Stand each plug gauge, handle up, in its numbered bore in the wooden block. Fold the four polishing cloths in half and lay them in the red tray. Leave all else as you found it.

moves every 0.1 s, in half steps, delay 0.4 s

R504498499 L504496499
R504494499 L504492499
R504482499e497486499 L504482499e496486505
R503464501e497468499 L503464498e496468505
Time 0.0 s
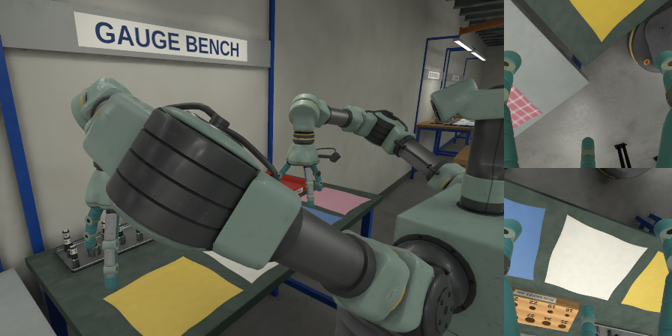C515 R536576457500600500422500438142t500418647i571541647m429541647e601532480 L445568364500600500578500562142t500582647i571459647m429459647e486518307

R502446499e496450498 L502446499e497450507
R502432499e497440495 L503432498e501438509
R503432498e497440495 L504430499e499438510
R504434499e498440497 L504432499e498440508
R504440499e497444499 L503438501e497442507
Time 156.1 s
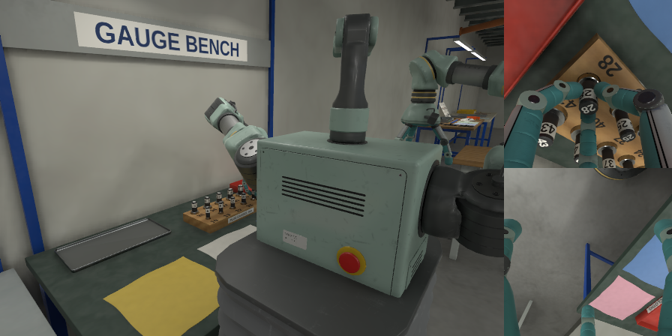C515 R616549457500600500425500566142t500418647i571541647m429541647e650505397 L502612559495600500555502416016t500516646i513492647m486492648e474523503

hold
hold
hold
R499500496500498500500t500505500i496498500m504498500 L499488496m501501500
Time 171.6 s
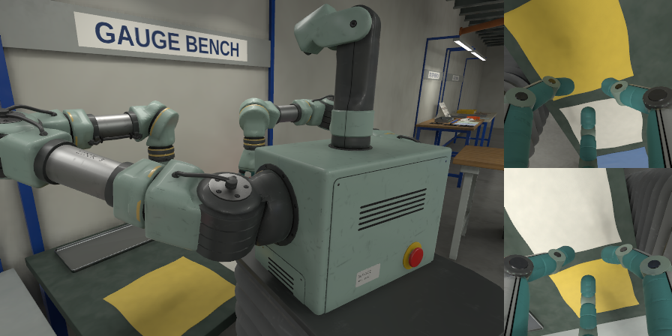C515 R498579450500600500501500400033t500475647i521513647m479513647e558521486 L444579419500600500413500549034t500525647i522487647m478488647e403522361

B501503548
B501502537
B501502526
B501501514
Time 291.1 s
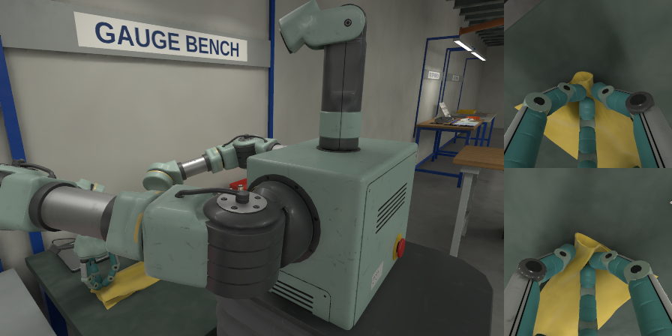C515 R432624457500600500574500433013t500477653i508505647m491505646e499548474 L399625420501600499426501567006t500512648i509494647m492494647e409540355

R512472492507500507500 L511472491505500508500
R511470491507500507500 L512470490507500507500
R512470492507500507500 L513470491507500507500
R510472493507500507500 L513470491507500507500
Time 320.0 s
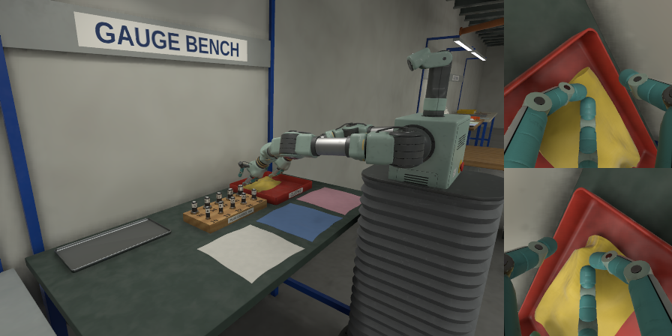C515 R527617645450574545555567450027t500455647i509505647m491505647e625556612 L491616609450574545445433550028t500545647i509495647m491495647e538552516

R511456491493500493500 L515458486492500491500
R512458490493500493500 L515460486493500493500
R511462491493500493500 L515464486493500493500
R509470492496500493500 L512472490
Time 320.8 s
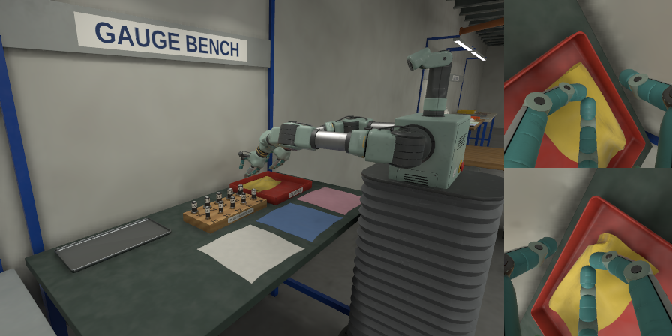C515 R528605644454579541559561447027t500455647i509505647m491505647e625547612 L494605607455579541441439553028t500545647i509495647m491495647e537543515

hold
hold
R510496493499500498500 L508496495497500499500
R518494491498500497500 L517496489
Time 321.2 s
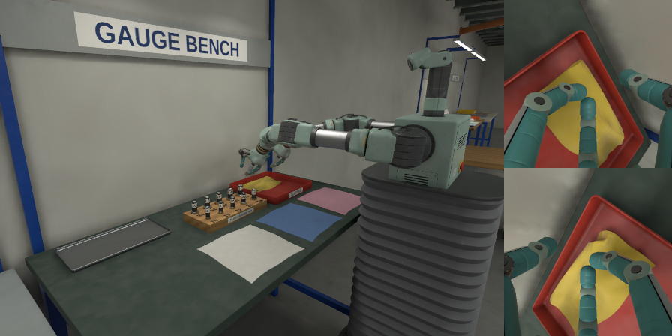C515 R528603644456581540560559446027t500455647i509505647m491505647e624545612 L494603606456581540440441554028t500545647i509495647m491495647e537541515

R534494482495500496500 L531494482495500496500e500484500
R547492474493500493500 L545492473493500493500
R567490463491502489500 L562488464491502489500
R582488453487502487500 L578488456487502487500
R595488447485502484500 L590488448485502484500
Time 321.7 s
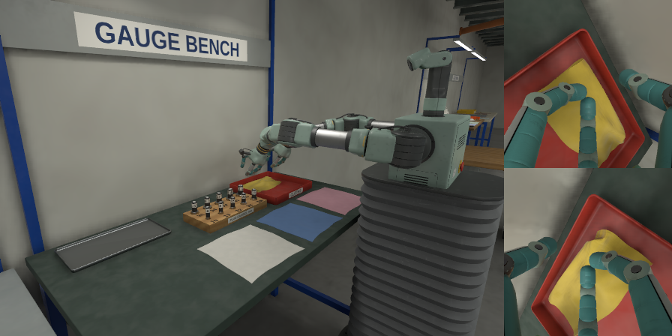C515 R529603643457581539561558446027t500455647i509505647m491505647e625545612 L496603606457581539440442554028t500545647i509495647m491495647e537541515

R601486443483502482500 L599488442483502482500
R606486440482502480500 L602486440483502482500
R608486439482502480500 L604486439482502480500
R608486439482502480500 L602486440482502480500
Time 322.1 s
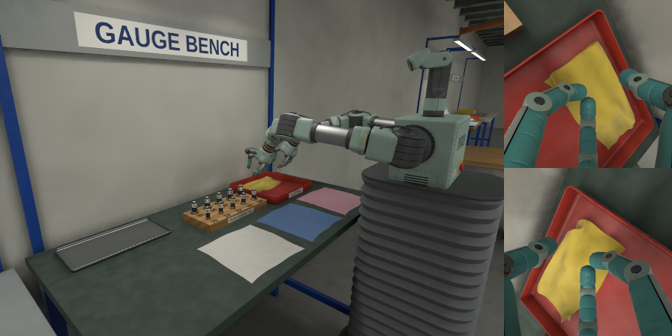C515 R538602638461585536563553443027t500455647i509505647m491505647e631541617 L503602601461585536438447557028t500545647i509495647m491495647e535535511

R606488440482502480500 L602488440482502480500
R606490440482502480500 L603490442482502480500
R606492440482502480500e551480519 L603492442482502480500
R608498439482502480500e550482517 L604498439482502483500
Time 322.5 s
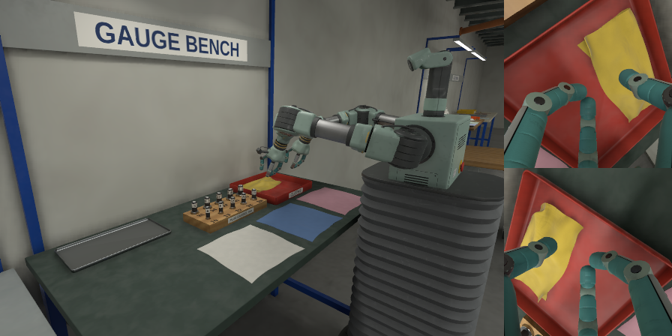C515 R554600629469591528567542438027t500455647i509505647m491505647e641536623 L519601592469591529434458562028t500545647i509495647m491495647e533529507

R610502437483502482500 L605504438482502483500
R611510436485502484500 L607510437485502484500
R613516435486502485500 L610516437486502485500
R612522438486502485500 L610522437486502485500
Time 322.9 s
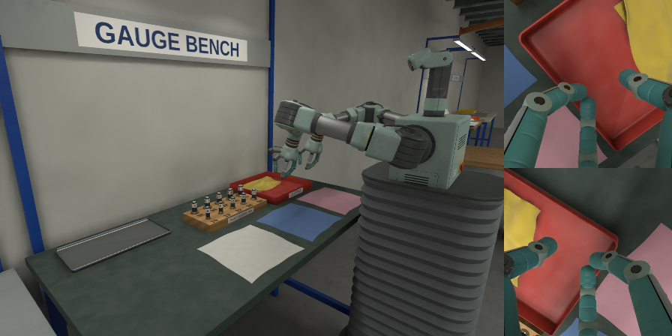C515 R573599618480596519570527434027t500455647i509505647m491505647e651532627 L538599581481596519430473566028t500545647i509495647m491495647e533524504

R612524438486502485500 L608526439487502487500
R608526439486502485500 L604526439487502487500
R603526442488502486500 L599526442490502488500
R589522449490502488500 L586522448490502488500
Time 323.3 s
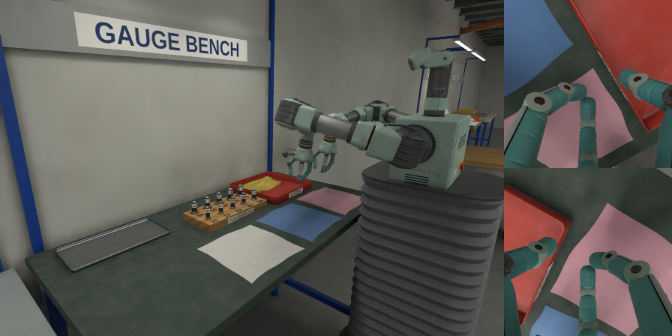C515 R589601610488598512571517432027t500455647i509505647m491505647e660530630 L553601573488599512429483569028t500545647i509495647m491495647e533523504

R574518456492502491500 L571518458492502491500
R553512468493502493500 L551512469493502493500
R535508477 L533508478
R520502487 L518502488
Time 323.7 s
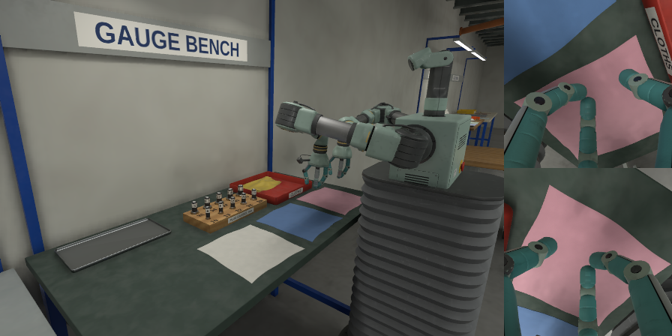C515 R609606599496600504571506430027t500455647i509505647m491505647e669533633 L572606562496600504429494571028t500545647i509495647m491495647e534525506

hold
hold
hold
hold
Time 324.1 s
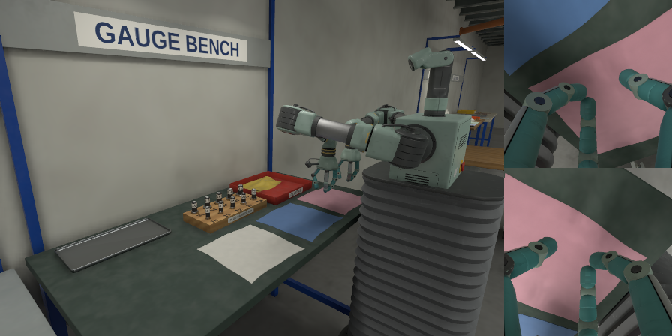C515 R617608594499600501570501429027t500455647i509505647m491505647e673536634 L580608557499600501430499571028t500545647i509495647m491495647e535528508

L501498497
hold
R498498497 L498500497
hold
R498498497
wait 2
R501504497 L502506499
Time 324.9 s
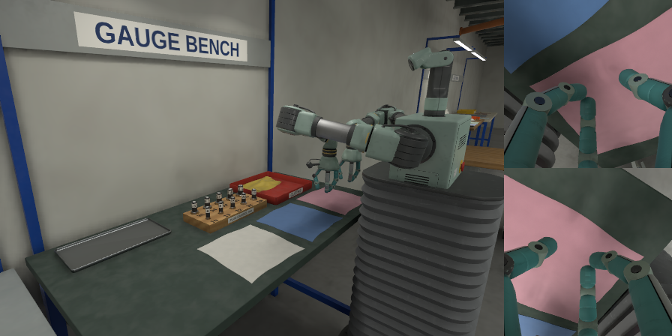C515 R618608593500600500570500429027t500455647i509505647m491505647e674536634 L581608557500600501430499571028t500545647i509495647m491495647e535529509

R502514499 L502514499
R504528499 L502528499
R506540501 L503540501
R506550501500502500500 L504548499e504528514
R506552501e496530501 L504550499500502500500e504532514
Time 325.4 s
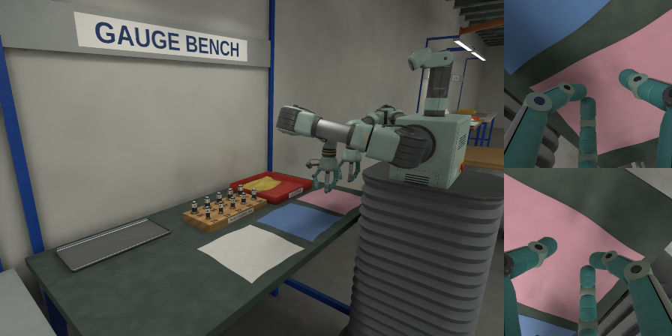C515 R618609593500600500570500429027t500455647i509505647m491505647e673536634 L581609557500600501430499571028t500545647i509495647m491495647e534529508

R504546499 L503544498
R504536499 L502536499
R502528496 L502528499
R502522496 L502522499
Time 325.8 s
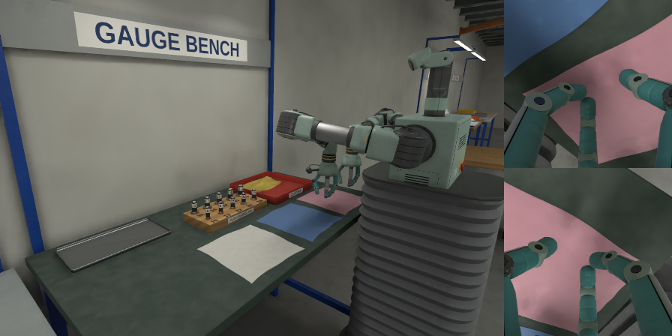C515 R618615594500600500570500429027t500455647i509505647m491505647e673540634 L581616558500600500430499571028t500545647i509495647m491495647e535533510

R501518497 L501518497
R501518497 L501516497
R501516497 L501516497
R501514497 L501514497
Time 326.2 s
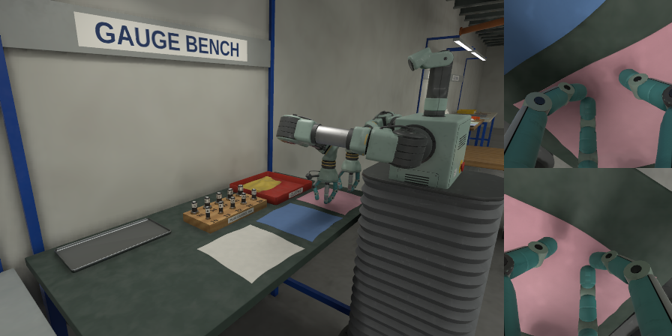C515 R619621594500600500570500428027t500455647i509505647m491505647e673544634 L581621558500600500431500572028t500545647i509495647m491495647e535537512

hold
L501504497
hold
hold
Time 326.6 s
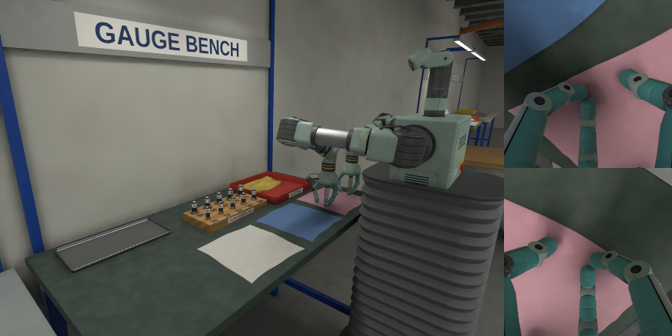C515 R619625594500600500570500428027t500455647i509505647m491505647e673546634 L581625558500600500431499572028t500545647i509495647m491495647e535539512

Lt500485500
hold
Lt500486500
L501502497
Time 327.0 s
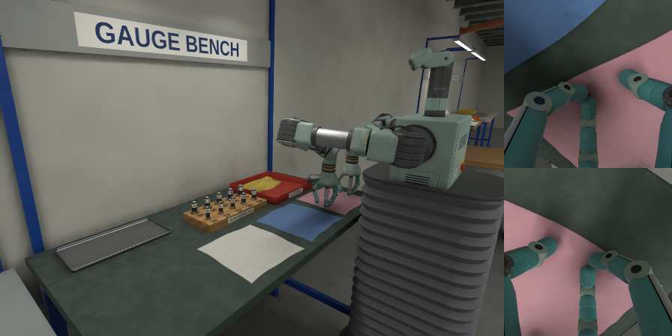C515 R619625594500600500570500428027t500455647i509505646m491505646e673547634 L582626558500600501431499572027t500545647i509496646m491496646e535540512

hold
hold
hold
hold
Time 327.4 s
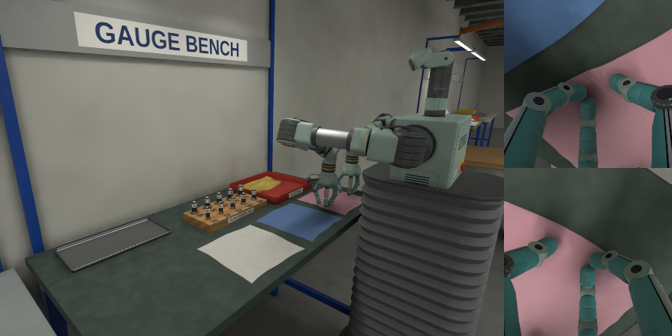C515 R619625594500600500570500428027t500455647i509505646m491505646e673547634 L581625558499600501430499572020t500534647i509494646m492495646e535540512

hold
Rt500515500
hold
Rt500514500
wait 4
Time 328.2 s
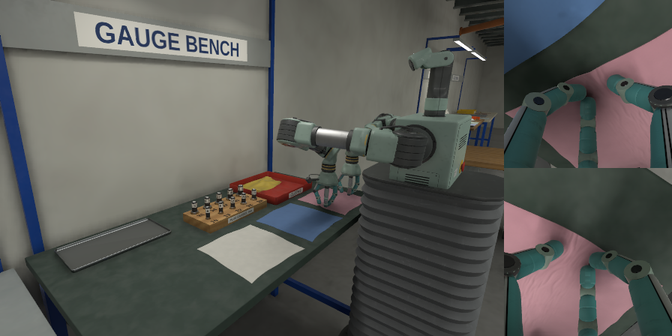C515 R619625594500600500570500428021t500465647i509505647m491505646e673547634 L581625558499600501430499572019t500532647i509494647m492495646e535540512

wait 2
Lt500488500
hold
Lt500487499
Lt500487498
hold
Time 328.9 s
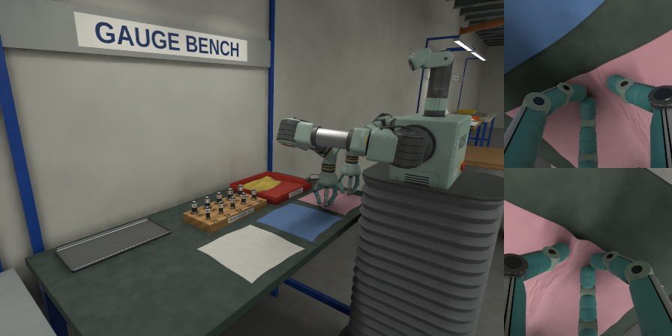C515 R619625594499600501570501428019t500469648i509506647m491505646e673546634 L581625558499600501431499572019t500532648i509494647m492495646e535540512

hold
hold
hold
hold
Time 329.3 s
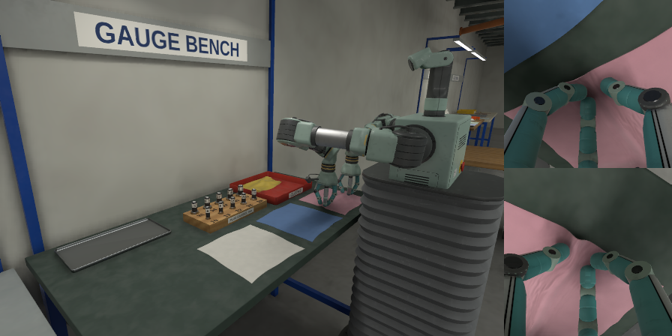C515 R619625594499600501570501428019t500469647i509507647m491505646e673546634 L581625559499600502430498572013t500523649i509495646m492495646e535540512

hold
Rt500512500
hold
Rt500513499
R506504494t500512498
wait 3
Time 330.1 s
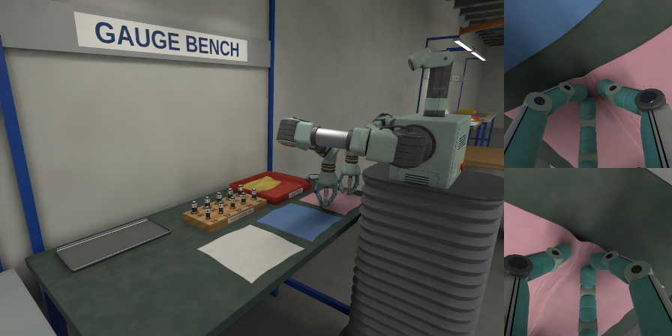C515 R618625595499600501570502428016t500473649i509506647m491505646e673546634 L581625558499600502430498572011t500520648i509495646m492495646e535540512

hold
hold
Lt500486497
hold
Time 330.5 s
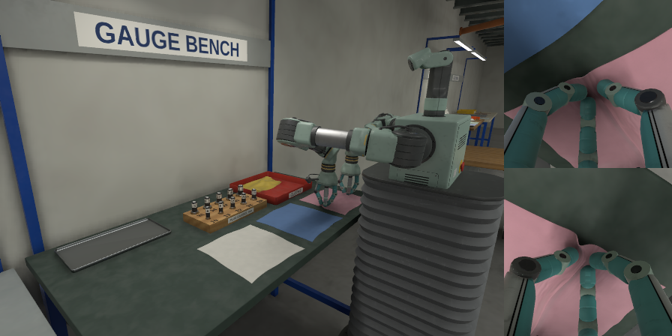C515 R618625595499600501570502429011t500480648i508506647m491505646e673546634 L581625558499600502431498572010t500520648i509495646m492495646e535540512

Lt500486496
hold
hold
Lt500494498
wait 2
